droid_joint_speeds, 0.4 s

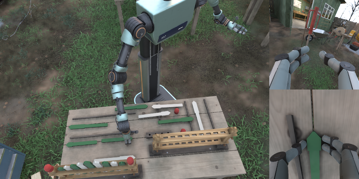R joints 0 35 53 43 -61 6, 342 -543 17, 2 1 -100, 87 -50 1, 37, tips 0 -27 146, 12 27 147, -12 27 147. L joints -58 59 59 -120 -59 -52, 225 742 258, 94 28 -19, 32 -91 24, 24, tips 0 21 146, 12 -20 147, -12 -20 146. Torso joints 873. Base. Camera 799 -676 1323, -50 26 -82, 56 83 -8

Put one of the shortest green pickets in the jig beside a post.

[0.00, 0.00, 0.00, 0.00, 0.00, 0.00, 0.87, 0.000, 0.023, -0.008, 0.000, -0.018, -0.003, 0.000, -0.013, -0.005, 0.00, 0.00, 0.00, 0.00, 0.00, 0.00, 0.81, 0.000, 0.000, 0.000, 0.000, 0.000, 0.000, 0.000, 0.000, 0.000, 0.000, 0.000, 0.000, 0.000]
